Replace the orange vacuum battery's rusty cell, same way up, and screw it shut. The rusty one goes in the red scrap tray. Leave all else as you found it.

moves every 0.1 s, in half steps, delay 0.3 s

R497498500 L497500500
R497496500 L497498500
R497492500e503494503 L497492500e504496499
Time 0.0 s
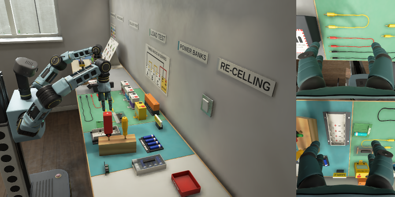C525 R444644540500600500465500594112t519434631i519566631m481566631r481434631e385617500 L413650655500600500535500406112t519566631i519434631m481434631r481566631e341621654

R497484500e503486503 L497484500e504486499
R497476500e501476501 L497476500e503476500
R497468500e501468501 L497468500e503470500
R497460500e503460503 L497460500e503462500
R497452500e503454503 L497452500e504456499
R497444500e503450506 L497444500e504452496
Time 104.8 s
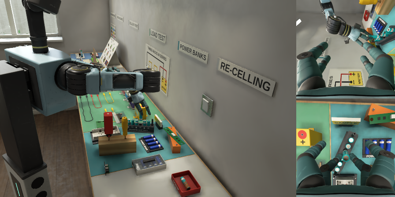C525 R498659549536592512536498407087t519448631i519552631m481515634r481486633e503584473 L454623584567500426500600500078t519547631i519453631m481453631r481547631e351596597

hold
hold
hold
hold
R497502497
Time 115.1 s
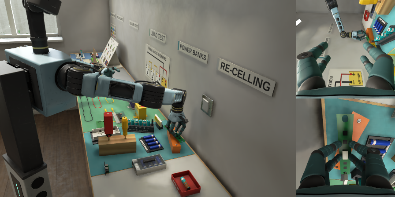C525 R542671513500600501411501454014t519484631i519514631m481514631r481484631e505589450 L454622584567500426500600500078t519547631i519453631m481453631r481547631e350597597

R380472560499422501500
R369488566500414500500e502498540
R366496566500412500500e501500550
R370502562500414500500e499502557
R380510558500422503500e498504561
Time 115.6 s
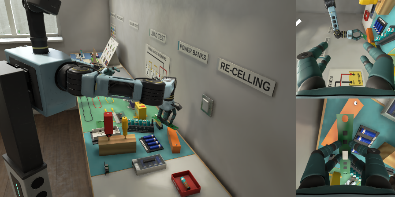C525 R527658521500600500431500427014t519484631i519514631m481514631r481484631e506585449 L454622584567500426500600500078t519547631i519453631m481453631r481547631e350597597

R412522541500442503500e496510551
R446532525500466503500
R474526511501484501500
R490514501
hold
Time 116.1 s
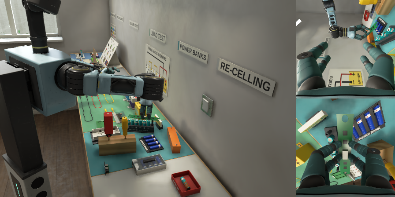C525 R501659535500600500486500401014t519484631i519514631m481514631r481484631e506586460 L454623584567500426500600500078t519547631i519453631m481453631r481547631e351597597

hold
R499500499
hold
hold
hold
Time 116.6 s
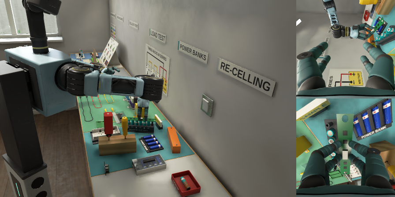C525 R497663536499600500493500400014t519484631i519514631m481514631r481484631e505587462 L454622584567500426500600500078t519547631i519453631m481453631r481547631e350597597

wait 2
R494502517
R490506535
R487508549
R485510548501498499500
R488512537
R491514522
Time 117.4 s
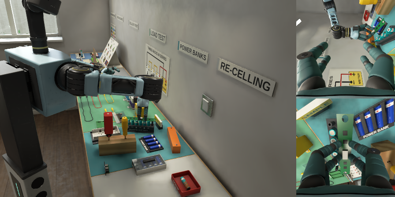C525 R497664539499600500493500400014t519484631i519514631m481514631r481484631e505588465 L454622584567500426500600500078t519547631i519453631m481453631r481547631e350597597

R496510510
hold
hold
hold
hold
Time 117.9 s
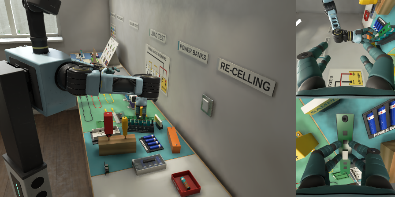C525 R495667547500600501494501400014t519484631i519514631m481514631r481484631e503590473 L454622584567500426500600500078t519547631i519453631m481453631r481547631e350597597

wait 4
R499496496
hold
R497500497
R499506499
R499510499497500500500
R499512499
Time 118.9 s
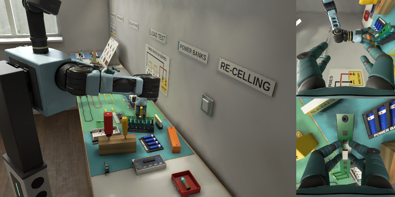C525 R495666547500600501494501400014t519484631i519514631m481514631r481484631e503590473 L454622584567500426500600500078t519547631i519453631m481453631r481547631e350597597

R497512497500500500500
R497514497
R497510497
hold
R499500499
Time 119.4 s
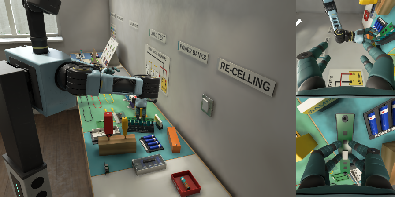C525 R495669547500600500494500400014t519484631i519514631m481514631r481484631e502591474 L454622584567500426500600500078t519547631i519453631m481453631r481547631e350597597

R499498499
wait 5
Rt500508497i500489495m500488495r500512495
Rt500504499i500495498m500495498r500506498
Rt500499500i500502500m500503500r500500499
Rt500497500i500505500m500505500r500497500
Rt500496500i500505500m500506500
Rm500504500
Rt500499500
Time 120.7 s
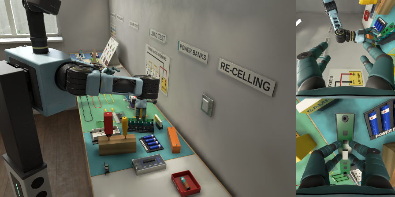C525 R495670547500600500494500400014t519484631i519514631m481514631r481484631e502591473 L454622584567500426500600500078t519547631i519453631m481453631r481547631e350597597

hold
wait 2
R500470497t500488500i500512500m500512500r500488500
R504444493500504500500t500482500i500518500m500518500r500482500
R532436472500528500500
R563448450500556500500
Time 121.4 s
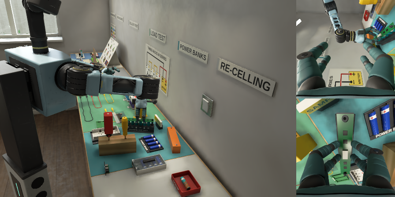C525 R495670547500600500494500400022t519481631i519519631m481519631r481481631e502591473 L454622584567500426500600500078t519547631i519453631m481453631r481547631e350597597

R589468431499578501500
R599484421499588501500
R604494418497590500500
R603498419499592499500
R600500419499592499500
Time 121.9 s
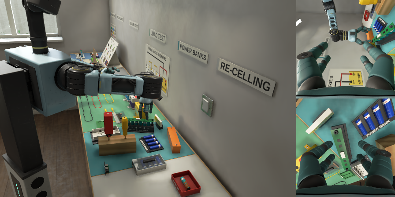C525 R504659540500600501466501406057t519463631i519536631m481536631r481464631e505587464 L454622584567500426500600500078t519547631i519453631m481453631r481547631e350597597

R600504419499590499500
R597520422499586499500
R589536428499578499500
R563550447499558499500e497510494
R539552468500536500500
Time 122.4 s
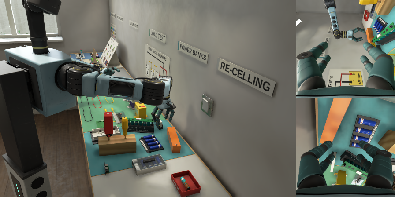C525 R527659522500600500413500451058t519463631i519537631m481537631r481463631e506586450 L454622584567500426500600500078t519547631i519453631m481453631r481547631e350597597

R517538486
R503518494500506497500
hold
hold
hold
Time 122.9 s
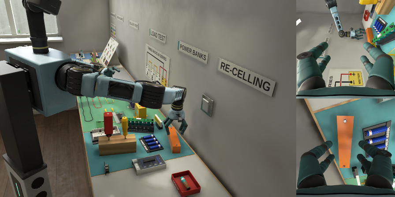C525 R541669511499600500401499490058t519463631i519537631m481537631r481463631e505589448 L455622584567500426500600500078t519547631i519453631m481453631r481547631e350597597

hold
hold
R499498501
hold
hold
R497498500
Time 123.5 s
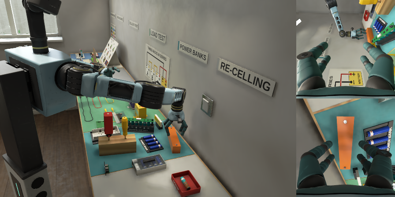C525 R541669511500600500400500491058t519463631i519537631m481537631r481463631e505589447 L454622584567500426500600500078t519547631i519453631m481453631r481547631e350597597

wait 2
R499522504501502501500
R497544508501504501500
R497560508
R496562504
R497550500
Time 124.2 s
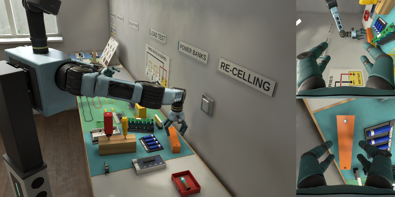C525 R541671512500600500400500491058t519463631i519537631m481537631r481463631e505589448 L454622584567500426500600500078t519547631i519453631m481453631r481547631e350597597

R497534497
R497518497
hold
hold
hold
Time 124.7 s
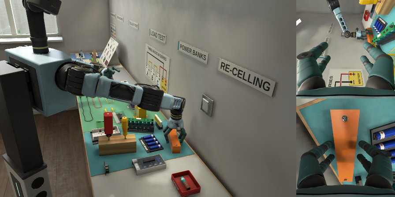C525 R541683513499600500400499492058t519463631i519537631m481537631r481463631e504594453 L454622584567500426500600500078t519547631i519453631m481453631r481547631e350597597

Rt500505500i500495500m500495500r500505500
hold
Rt500505500i500495500m500495500r500505500
Rt500505500i500495500m500495500r500505500
Rt500505500i500495500m500495500r500505500
Rt500505500i500495500m500495500r500505500
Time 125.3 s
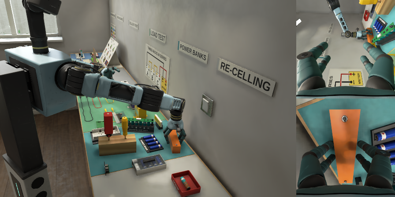C525 R541683513500600500400500492050t519467631i519534631m481533631r481467631e504595453 L454622584567500426500600500078t519547631i519453631m481453631r481547631e350597597

Rt500505500i500495500m500495500r500505500
Rt500505500i500495500m500495500r500505500
Rt500502499i500496499m500496499r500503499
Rt500507498i500488497m500488497r500511497
Rt500512496i500481494m500481494r500518494
Rt500513496i500479493m500479493r500520494
Ri500480494m500480494
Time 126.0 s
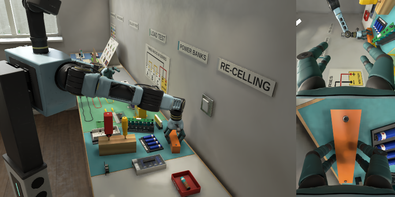C525 R541683513500600500400500492039t519473631i519528631m481528631r481473631e504595453 L454622584567500426500600500078t519547631i519453631m481453631r481547631e350597597

Rt500512497
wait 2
R497486500
R497470500
R496440501500498500500
R490412501500492500500
R476382507500480500500
R459368512500464500500
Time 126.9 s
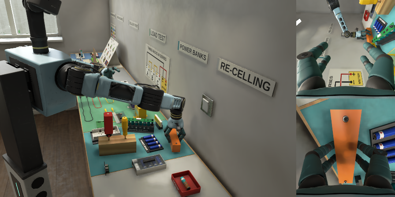C525 R541681513500600500400500492036t519474630i519527631m481526631r481474630e504594453 L454622584567500426500600500078t519547631i519453631m481453631r481547631e350597597

R433388523500442500500
R413422531499422501500e502472493
R400460535499408501500e503482509
R395482538499404501500
R393494537499402501500
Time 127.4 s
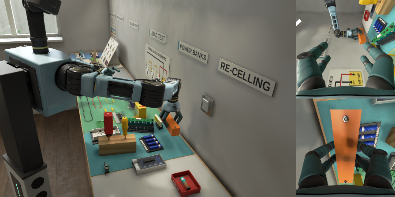C525 R533657516500600501406500467036t519474630i519527631m481526631r481474630e505586445 L454622584567500426500600500078t519547631i519453631m481453631r481547631e350597597

R393500537499404501500
R398504535500406500500
R403510533501414501500
R425520526501432501500
R449528516500454503500
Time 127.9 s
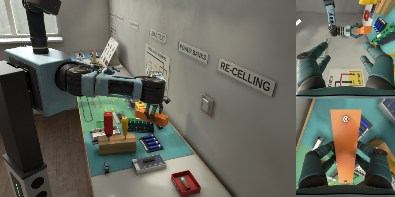C525 R510653524500600499453500412036t519474630i519527631m481526631r481474630e506584448 L454622584567500426500600500078t519547631i519453631m481453631r481547631e350597597

R473524507499476501500
R487512501500490500500
hold
hold
hold
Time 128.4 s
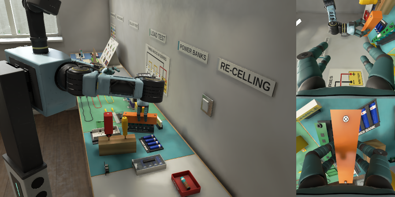C525 R497658529500600499492499400036t519474630i519527631m481526631r481474630e506586455 L454622584567500426500600500078t519547631i519453631m481453631r481547631e350597597

hold
hold
R500498497
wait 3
R495500524
R492500549
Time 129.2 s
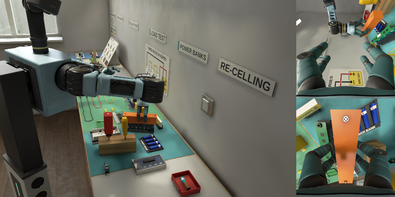C525 R497658529500600500493500400036t519474630i519527631m481526631r481474630e506586455 L454622584567500426500600500078t519547631i519453631m481453631r481547631e350597597

R488500568499498501500
R488502573
R488508568
R489518558
R492526535
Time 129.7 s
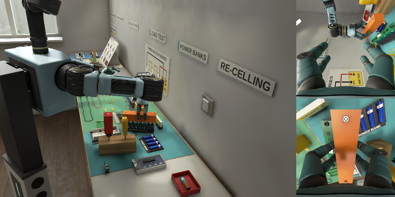C525 R497659536500600499493499400036t519474630i519527631m481526631r481474630e505587462 L454622584567500426500600500078t519547631i519453631m481453631r481547631e350597597

R497532514
R499522501
hold
R500502497501500501500
Re500494503
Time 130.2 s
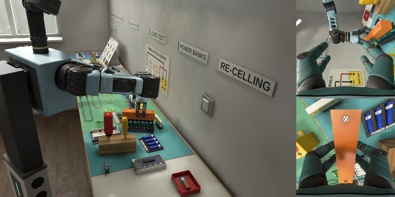C525 R495663547499600498493498400036t519474630i519527631m481526631r481474630e503590473 L454622584567500426500600500078t519547631i519453631m481453631r481547631e350597597

hold
hold
hold
hold
R499498499501500499500
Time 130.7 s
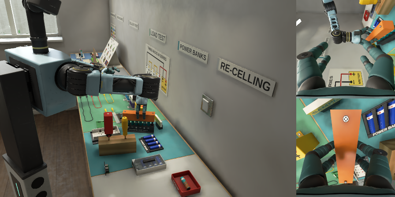C525 R495665547499600499493499400036t519474630i519527631m481526631r481474630e503590474 L454622584567500426500600500078t519547631i519453631m481453631r481547631e350597597

R499500499
R497502497
R497504497
R499504499
R499504499
R499504499
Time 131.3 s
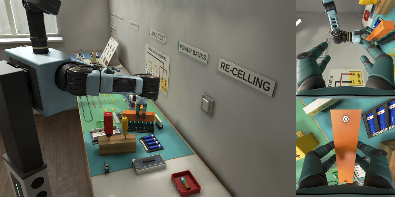C525 R495665547499600500493499400036t519474630i519527631m481526631r481474630e503590473 L454622584567500426500600500078t519547631i519453631m481453631r481547631e350597597

R497504497
R499506499
R499508499
R499510499
R497510497
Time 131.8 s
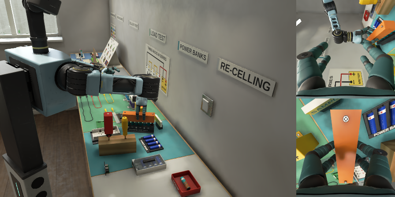C525 R495666547499600499493499400036t519474630i519527631m481526631r481474630e502590474 L454622584567500426500600500078t519547631i519453631m481453631r481547631e350597597

R497510497
R499512499
R499512499
R500510497
R500506497
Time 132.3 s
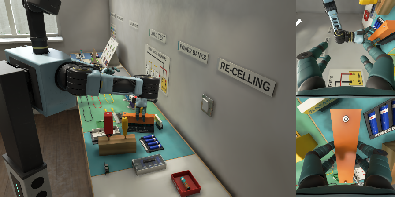C525 R495669547499600499493499400036t519474630i519527631m481526631r481474630e502591474 L454622584567500426500600500078t519547631i519453631m481453631r481547631e350597597

hold
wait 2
R500500497499500499500
R501502499
R500502500
R497500500
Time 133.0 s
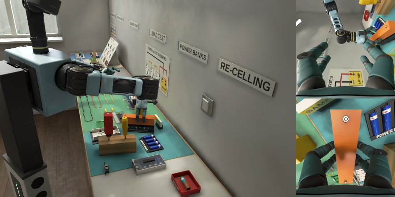C525 R495671547499600499493499400036t519474630i519527631m481526631r481474630e502592474 L454622584567500426500600500078t519547631i519453631m481453631r481547631e350597597

R494500500
R493498498
R493498496
R496498493
R500500492
